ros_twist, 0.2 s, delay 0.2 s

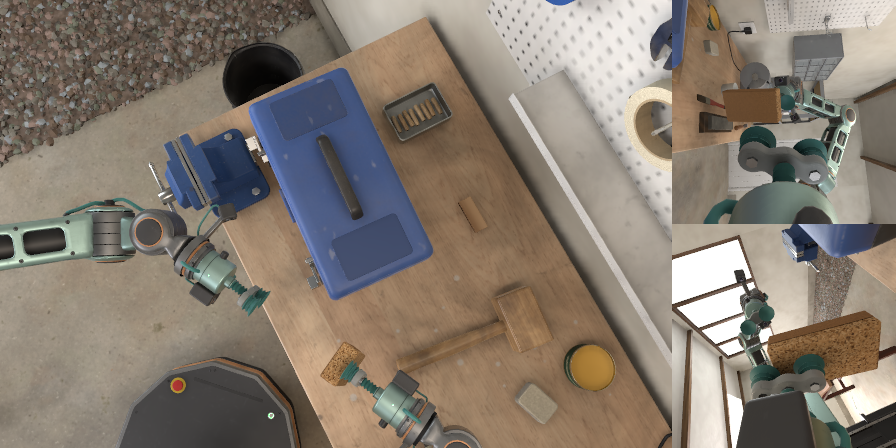R 450 -283 289, 31 93 -20, -8 -19 -98, 0. L 505 -125 307, -29 -96 0, -30 9 95, 40. Camera 519 -229 1124, 16 4 -99, 30 -95 2

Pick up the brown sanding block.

right_twist: {linear: {x: 0.077, y: 0.180, z: -0.019}, angular: {x: 0.20, y: -0.10, z: 0.04}}
right_gripper: {position: 0.000}
left_twist: {linear: {x: -0.006, y: -0.017, z: -0.006}, angular: {x: 0.00, y: 0.00, z: 0.00}}
left_gripper: {position: 0.040}
